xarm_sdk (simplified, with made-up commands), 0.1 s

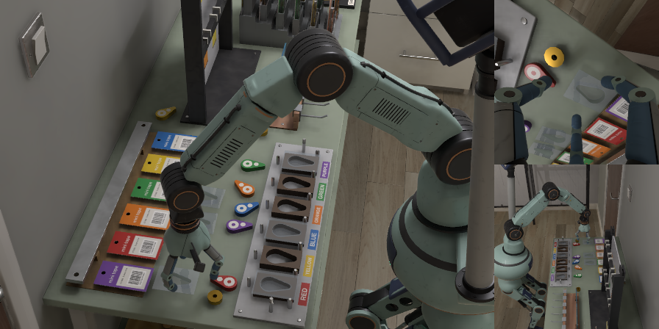R 475 215 850, -1 0 -100, 100 1 -1, 85, tips 0 -51 147, 44 25 147, -44 25 147. Base. Camera 163 1198 2121, 14 -72 -68, -98 -18 0
arm.set_servo_cartesian([474.9, 215.2, 850.3, -179.7, 0.2, 90.5])
arm.set_gripper_position(507)
arm.move_thumb(0.0, -50.6, 146.6)
arm.move_index(43.5, 25.1, 146.8)
arm.move_middle(-43.5, 25.0, 146.7)
base.move(0.0, 0.0, 0.0)

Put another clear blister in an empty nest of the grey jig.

arm.set_servo_cartesian([483.9, 216.1, 842.2, -180.1, 0.1, 90.4])
arm.set_gripper_position(510)
arm.move_thumb(0.0, -50.9, 146.7)
arm.move_index(43.9, 25.2, 146.8)
arm.move_middle(-43.8, 25.3, 146.8)
